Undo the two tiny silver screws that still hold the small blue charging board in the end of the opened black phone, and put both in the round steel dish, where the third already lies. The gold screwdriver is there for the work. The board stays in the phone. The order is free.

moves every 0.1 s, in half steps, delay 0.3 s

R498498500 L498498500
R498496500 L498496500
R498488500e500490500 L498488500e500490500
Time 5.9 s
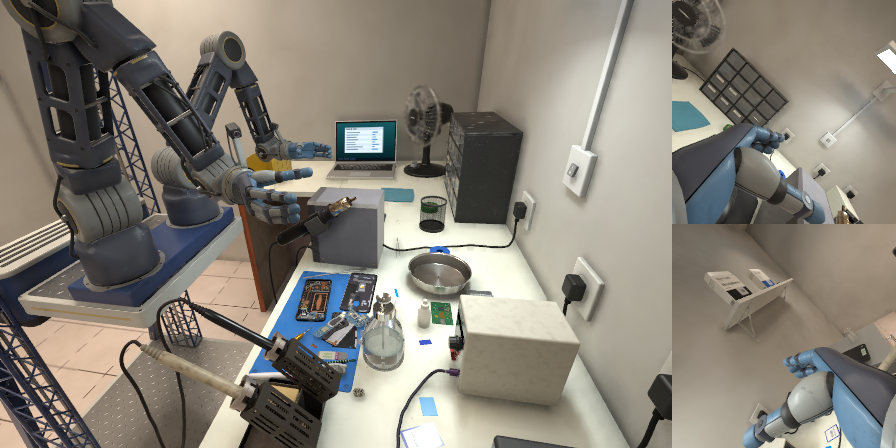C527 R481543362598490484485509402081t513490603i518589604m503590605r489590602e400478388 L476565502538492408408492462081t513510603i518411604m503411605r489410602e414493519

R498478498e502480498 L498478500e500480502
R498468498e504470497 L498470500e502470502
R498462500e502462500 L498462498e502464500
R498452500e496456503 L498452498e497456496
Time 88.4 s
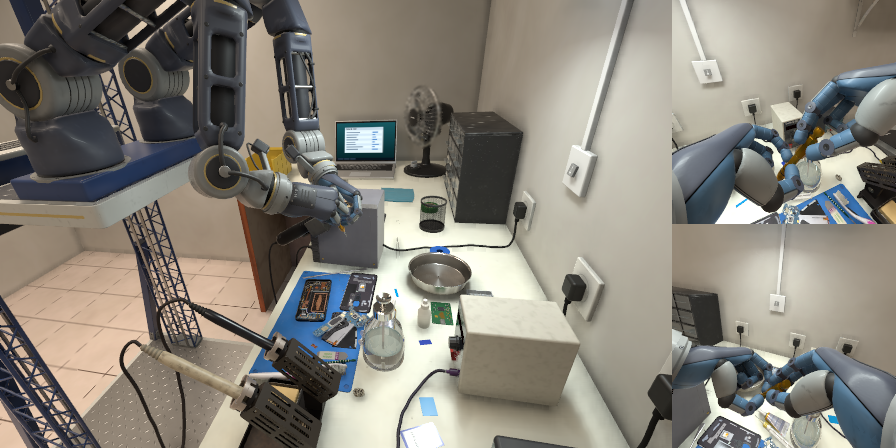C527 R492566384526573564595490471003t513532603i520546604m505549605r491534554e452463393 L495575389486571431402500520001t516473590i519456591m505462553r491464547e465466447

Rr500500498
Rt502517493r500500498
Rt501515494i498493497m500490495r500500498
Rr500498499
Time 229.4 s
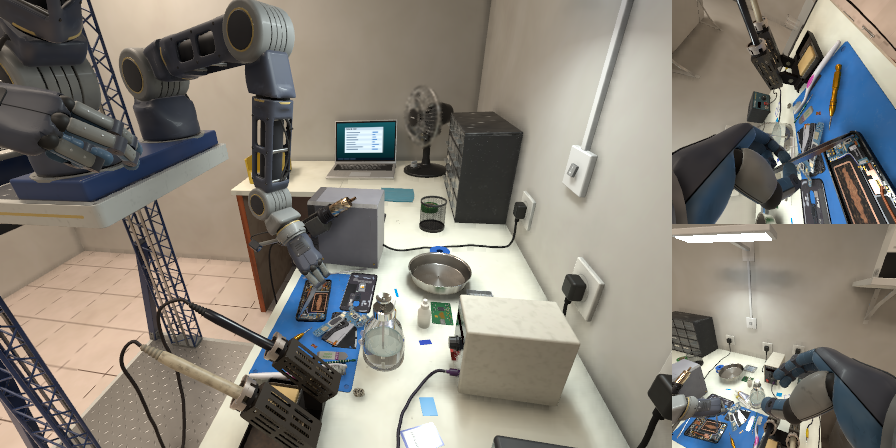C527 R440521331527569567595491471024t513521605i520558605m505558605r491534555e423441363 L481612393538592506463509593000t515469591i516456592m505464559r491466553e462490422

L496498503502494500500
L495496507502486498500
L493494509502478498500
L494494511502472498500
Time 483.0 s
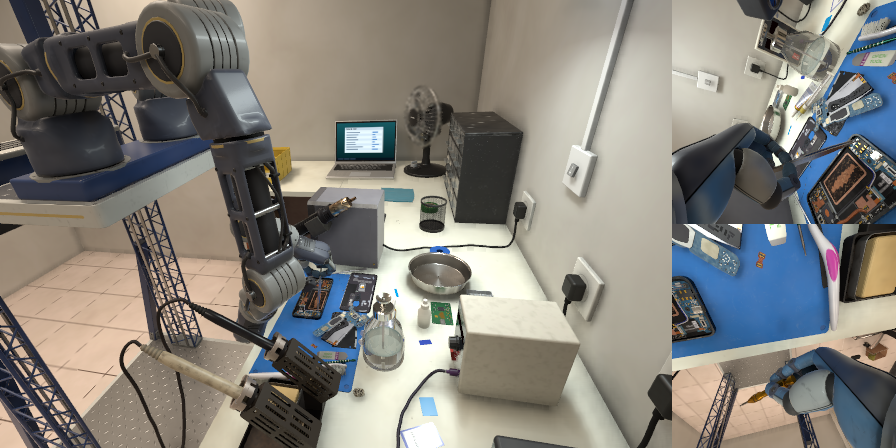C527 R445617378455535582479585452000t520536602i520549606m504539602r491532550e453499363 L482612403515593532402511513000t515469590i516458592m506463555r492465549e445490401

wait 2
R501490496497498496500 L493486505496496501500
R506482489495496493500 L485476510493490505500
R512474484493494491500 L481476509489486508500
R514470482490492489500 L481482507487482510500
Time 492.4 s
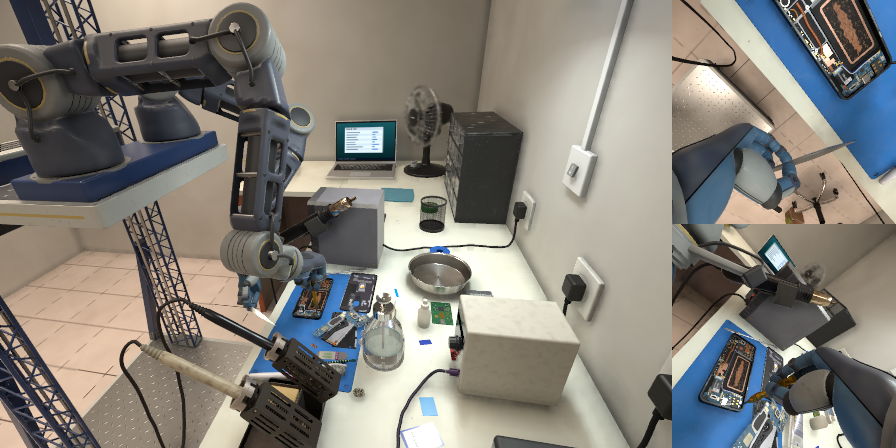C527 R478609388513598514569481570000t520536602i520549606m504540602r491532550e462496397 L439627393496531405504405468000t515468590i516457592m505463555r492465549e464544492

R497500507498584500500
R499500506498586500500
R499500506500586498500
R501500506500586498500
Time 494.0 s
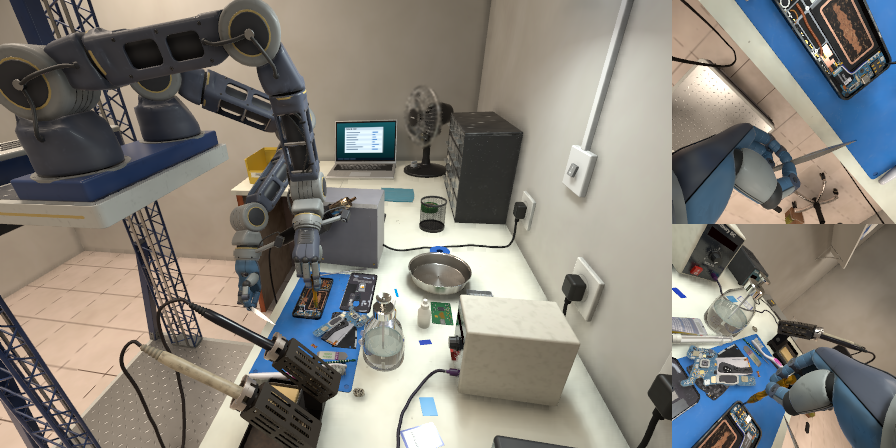C527 R479609391498598481488481403000t520536602i520549606m504540603r491532550e461490412 L438627393496531405504405468000t515468590i516457592m505463555r492465549e464543492

R501500496500518500500
hold
hold
R502500498498500500500
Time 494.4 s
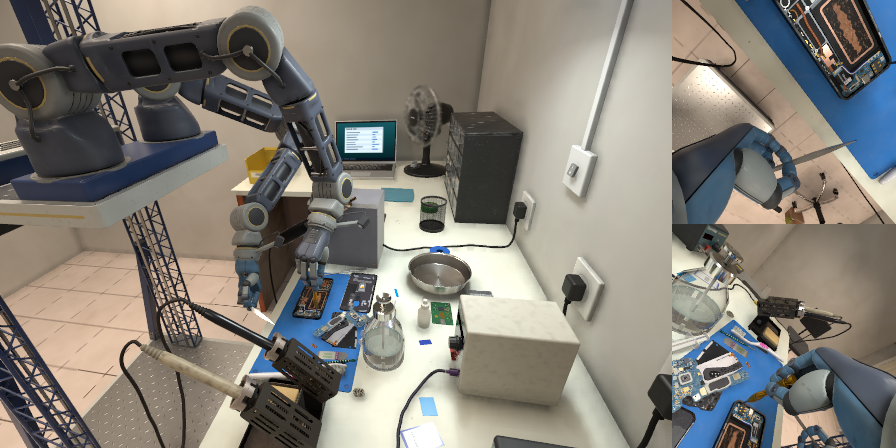C527 R479609391491598483456481412000t520536602i520549606m504540603r491532550e462495405 L438627393496531405504405468000t515468590i516457592m505463555r492465549e464543492

hold
hold
R499498496
R499496496
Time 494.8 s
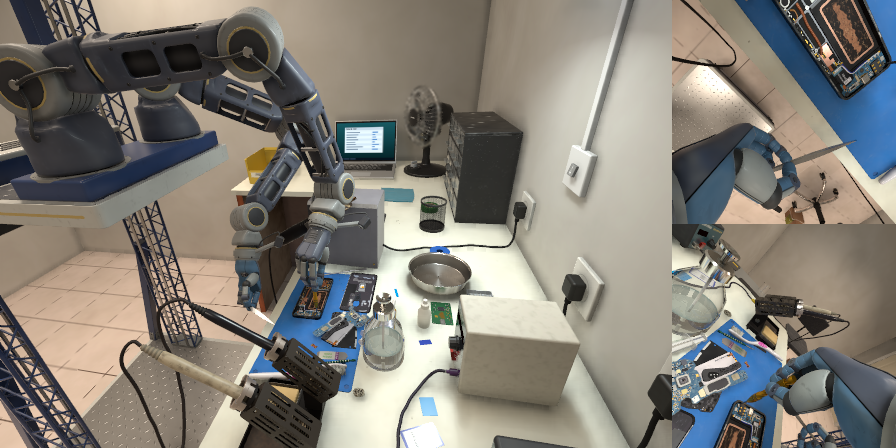C527 R479609391491598483456481412000t520536602i520549606m504540603r491532550e462495405 L438627393496531405504405468000t515468590i516457592m505463555r492465549e464543492

R501494496
R500492498
hold
R500496500
R500496498
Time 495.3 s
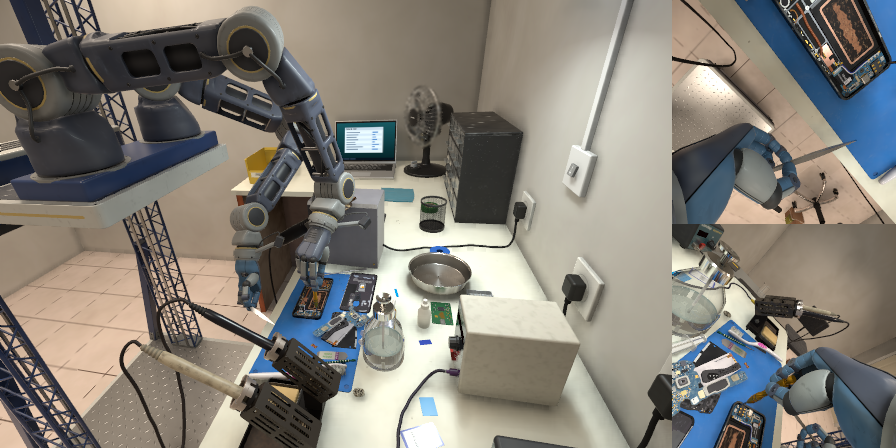C527 R479608391491598483456481412000t520536602i520549606m504540603r491532550e462495405 L438627393496531405504405468000t515468590i516457592m505463555r492465549e464543492

hold
hold
R498498500
hold
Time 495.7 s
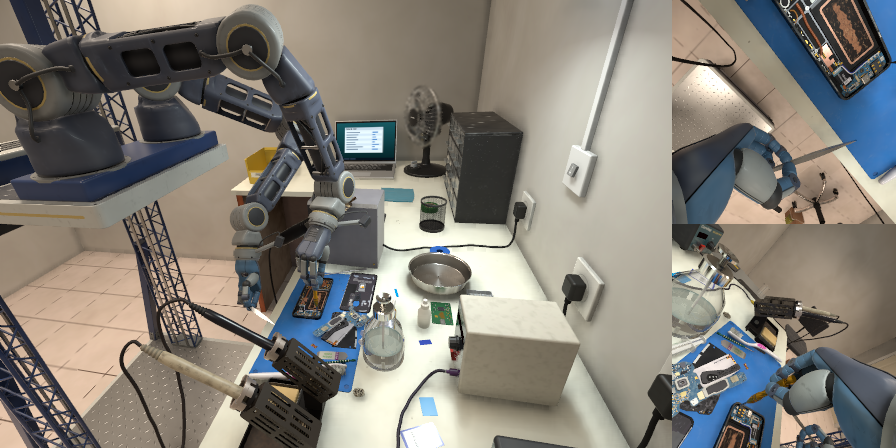C527 R479608390491598483456481412000t520536602i520549606m504540603r491532550e462494405 L438627393496531405504405468000t515468590i516457592m505463555r492465549e464543492

hold
R498500502 Lt502497499i501505497
R498502502
R498502500
R498502498
hold
R498500500
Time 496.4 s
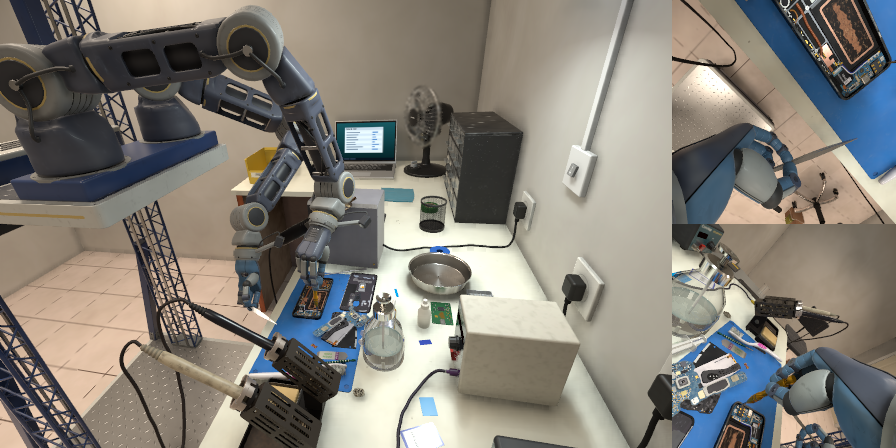C527 R479608391491598483456481412000t520536602i520549606m504540603r491532550e462495405 L438627393496531405504405468000t516469590i518458592m505463555r492465549e464543492

R498500500
R498502500
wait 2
R498500500502494500500
R498500500502488500500
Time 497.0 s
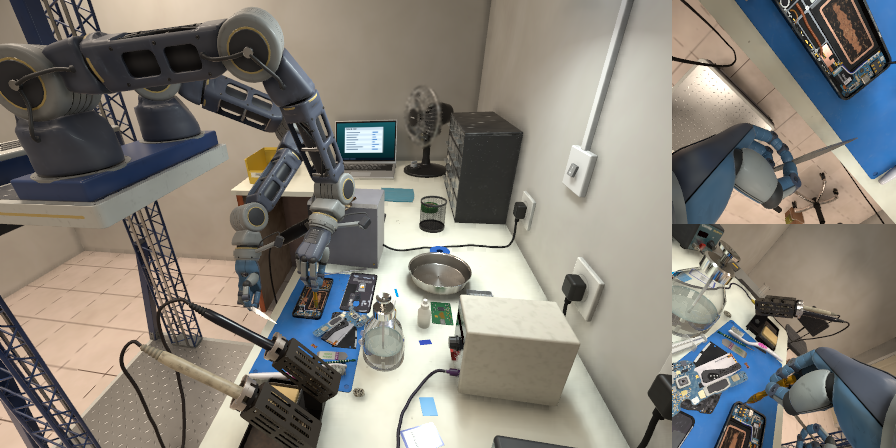C527 R479609391491598483456481412000t520536602i520549606m504540603r491532550e462495405 L438627393496531405504405468000t516469590i518458592m505463555r492465549e464543492

R496500503500480500500
R496502503500474500500
R494502501500462500500
R494500501500452498500
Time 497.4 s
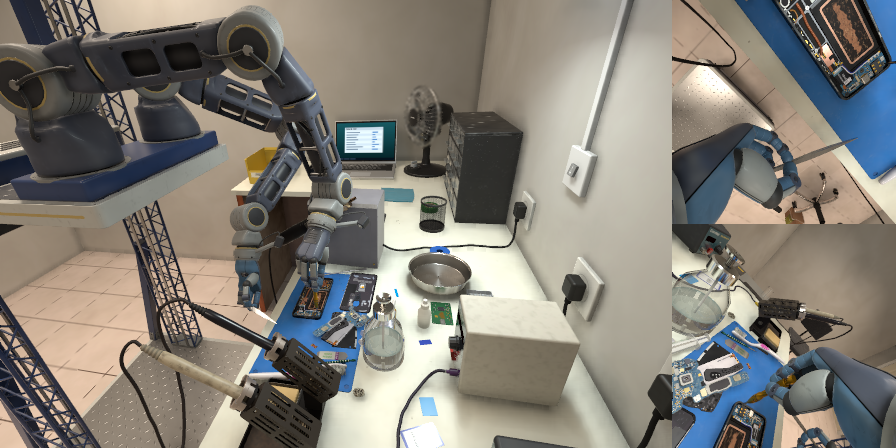C527 R479609390492598483461481410000t520536602i520549606m504540602r491532550e462495405 L438627393496531405504405468000t516469590i518458592m505463555r492465549e464543492

R494500501500436498500
R494500499500422500500
R492500499500416500500
R492500499500414500500e494494529
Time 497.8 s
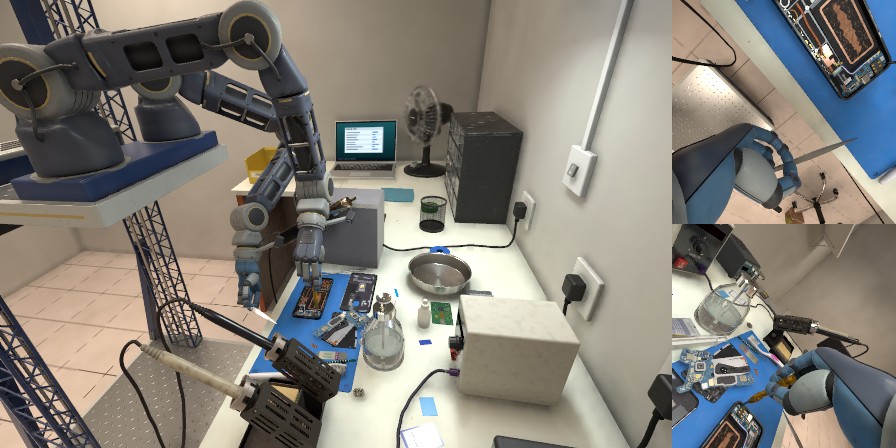C527 R479609391500598481498481402000t520536602i520549606m504540602r491532550e461490413 L438627393496531405504405468000t516469590i518458592m505463555r492465549e464543492

R492500499500414500500e500500502
R492500497500416500500
R493500497500416500500
R495502495500416500500
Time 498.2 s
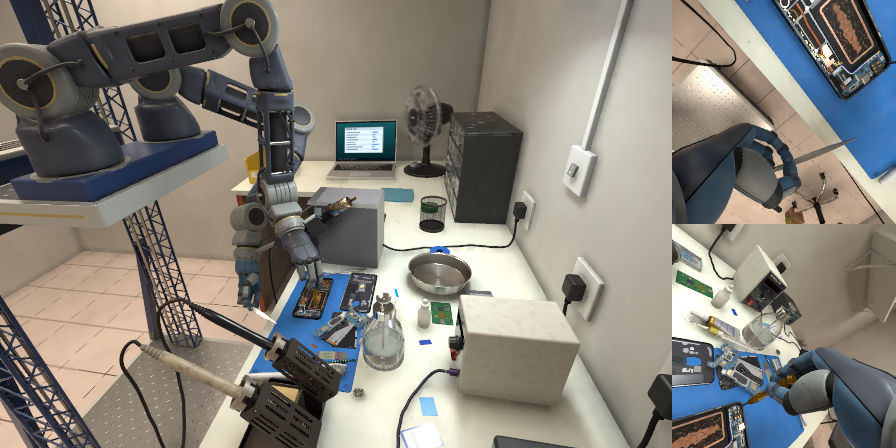C527 R478609390510598483550481416000t520536602i520549606m504540602r491532550e459487420 L438626393496531405504405468000t516469590i518458592m505463555r492465549e464543492

R495502495502416500500
R493500495502416500500
R495500495502414498500
R499500494500414498500
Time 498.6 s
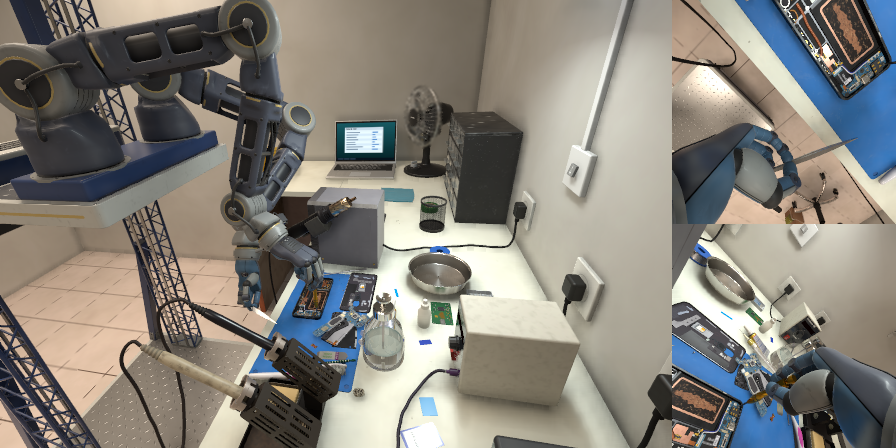C527 R478609390518598493593481469000t520536602i520549606m504540602r491532550e461491412 L438627393496531405504405468000t516469590i518458592m505463555r492465549e464543492

R499500492500416500500
R501500492500416500500e502522471
R503500493500414500500e502528486
R503500493500414500500
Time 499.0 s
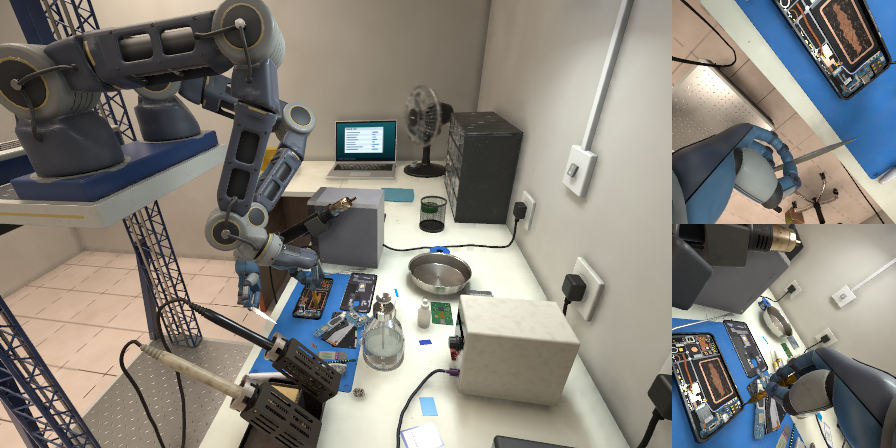C527 R477609390519598504596481522000t520536602i520549606m504540602r491532550e462493404 L438627393496531405504405468000t516469590i518458592m505463555r492465549e464543492

R503500493500416498500
R503500495500416498500e502536500
R506500497500416500500
R508500499500414500500
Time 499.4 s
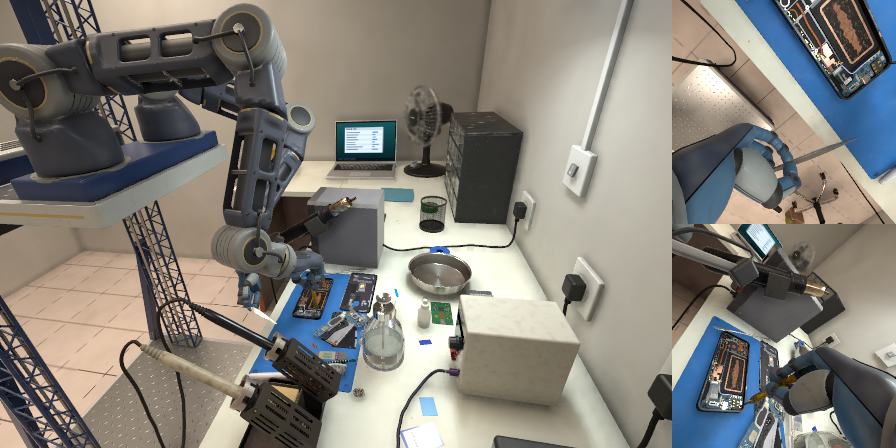C527 R478609389511598515558481579000t520536602i520549606m504540602r491532550e462499400 L438627393496531405504405468000t516469590i518458592m505463555r492465549e464543492

R508500499500414498500
R506500501500414498500e499544520
R507500503502416500500
R507502503500416500500
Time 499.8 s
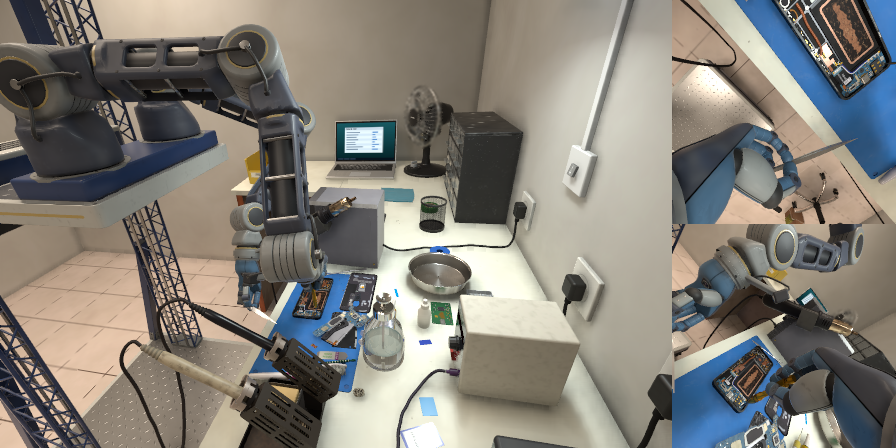C527 R478609388501598519507481598000t520536602i520549606m504540602r491532550e463504401 L438627393496531405504405468000t516469590i518458592m505463555r492465549e464543492

R507502503500416498500
R505500505502416498500
R505500507502424500500
R503502508500436500500
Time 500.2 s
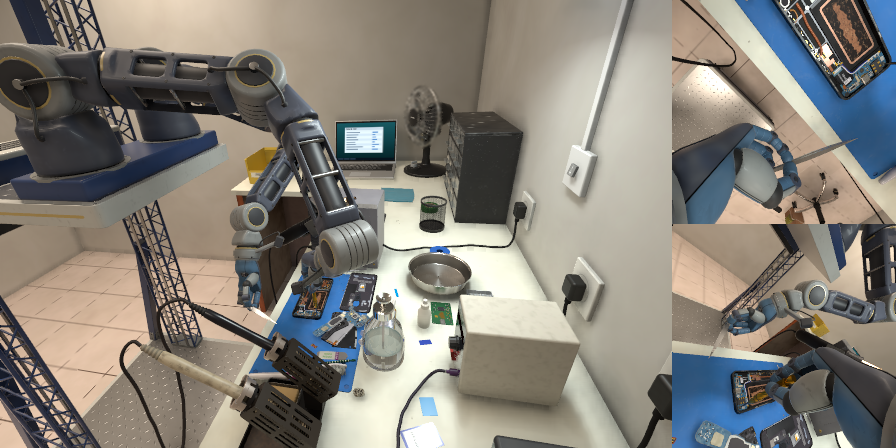C527 R479609388490598516448481583000t520536602i520549606m504540602r491532550e462513405 L438627393496531405504405468000t516469590i518458592m505463555r492465549e464543492

R503500506500452498500
R501500506502464498500
R501500506502464500500
R501498504500460500500
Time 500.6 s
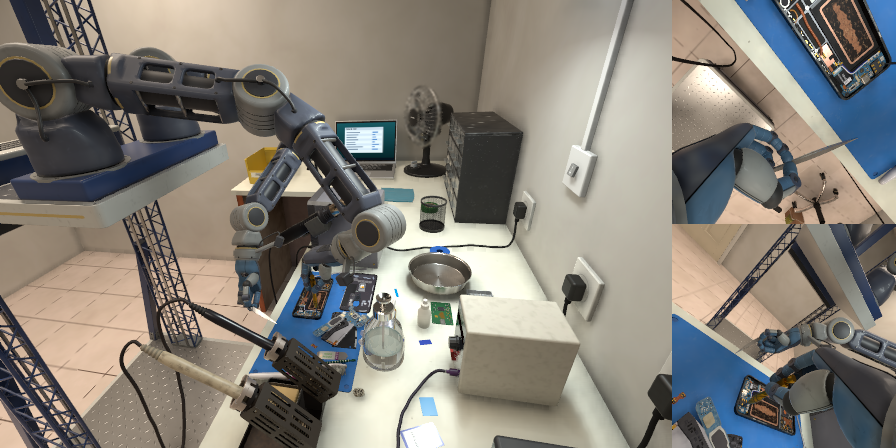C527 R480609388483598508412481544000t520536602i520549606m504540602r491532550e461519414 L438627393496531405504405468000t516469590i518458592m505463555r492465549e464543492

R501496506500460498500
R499496504500462498500
R499494504500466500500e491504536
R498494502500468500500
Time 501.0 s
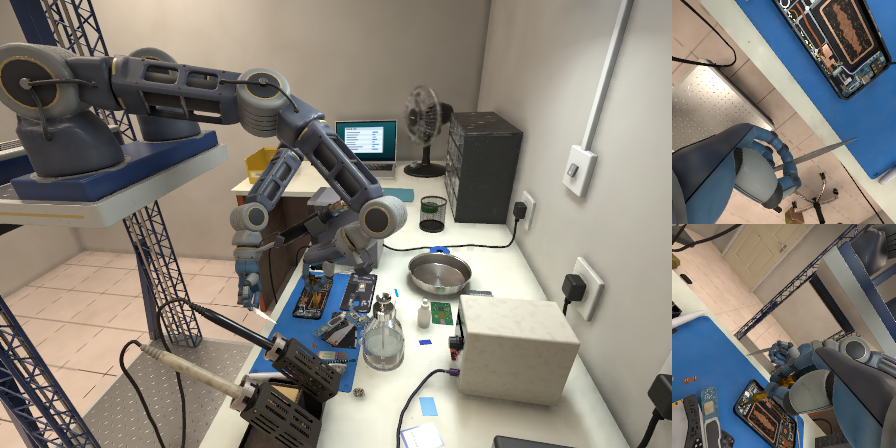C527 R480609389481598504404481521000t520536602i520549606m504540603r491532550e460520418 L438627393496531405504405468000t516469590i518458592m505463555r492465549e464543492

R498494502500474500500
R498494502500480500500
R498496502500488500500
R498498500
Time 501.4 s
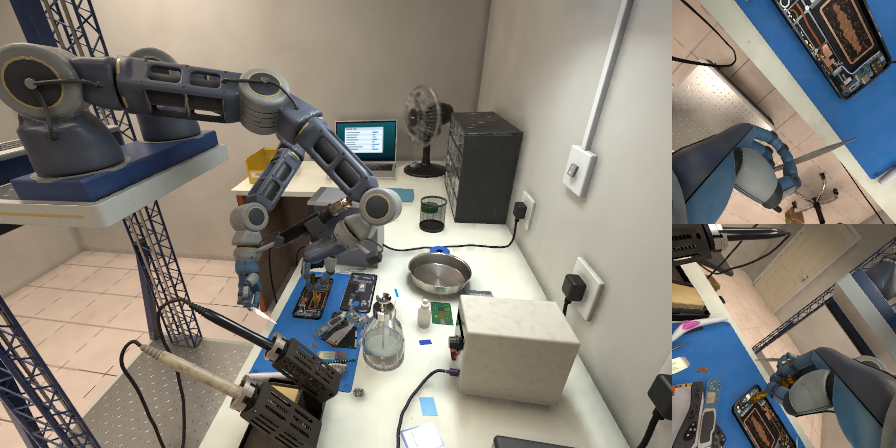C527 R480608389481598499402481496000t520536602i520549606m504540603r491532550e458520426 L438627393496531405504405468000t516469590i518458592m505463555r492465549e464543492

hold
hold
R498492498500528500500
R497488494500558500500
R497488490500584500500
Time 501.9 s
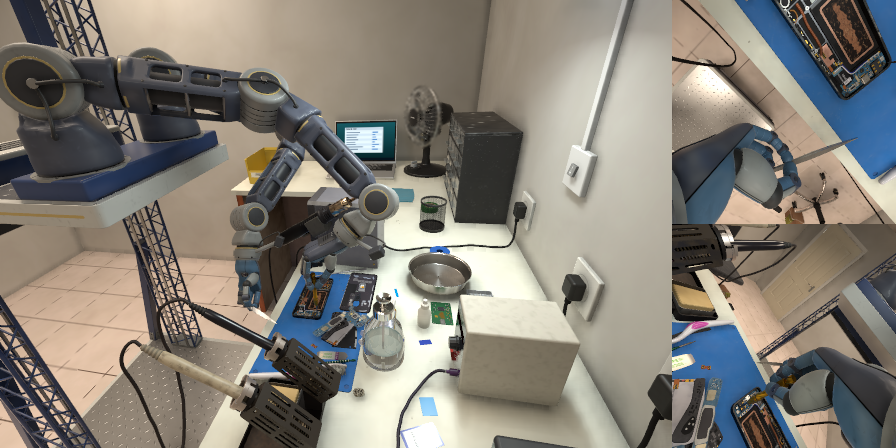C527 R480608390481598498403481489000t520536602i520549606m504540603r491532550e457520429 L438627393496531405504405468000t516469590i518458592m505463555r492465549e464543492

R495492493500602500500
R495492493500612500500
R493492495502616500500e510460440
R492492497502616498500e506454459
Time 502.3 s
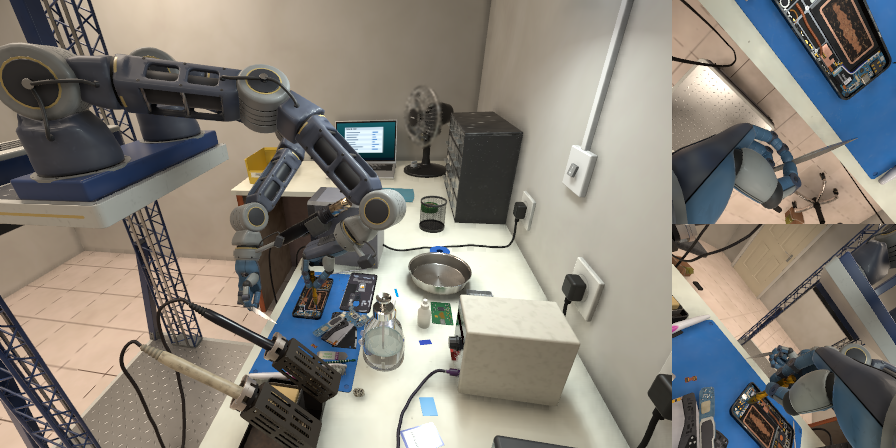C527 R480606389481598505405481526000t520536602i520549606m504540603r491532550e460518419 L438627393496531405504405468000t516469590i518458592m505463555r492465549e464543492

R492494497500616500500e505452463
R492494499500614500500e502448471 Le500500500
R492496499500614500500e499446480
R492494501500612500500e498448486
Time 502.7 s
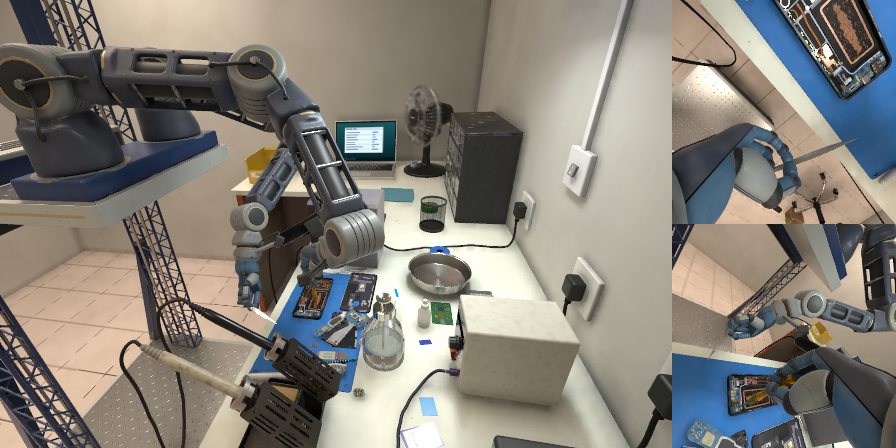C527 R479605388494598518468481593000t520536602i520549606m504540603r491532550e463507405 L438626393496531405504405468000t516469590i518458592m505463555r492465549e464543492

R490494503500600500500e497456492
R492494501500560498500e498474500
R496498501500520498500e500494498
hold
